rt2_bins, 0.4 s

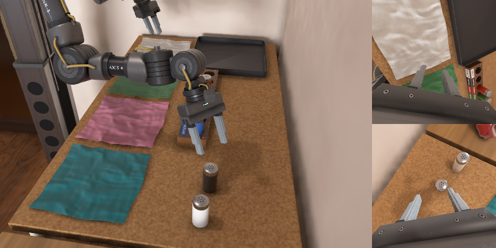R 554 -567 124, 29 -40 -87, -80 -59 0, 66. L 336 161 134, 34 -5 -94, 74 -61 30, 40. Base. Camera 503 -1211 677, -2 80 -61, 100 3 0

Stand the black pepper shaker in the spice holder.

0 128 104 88 128 128 130 102 128 128 128 128 128 128 162 128 128 128
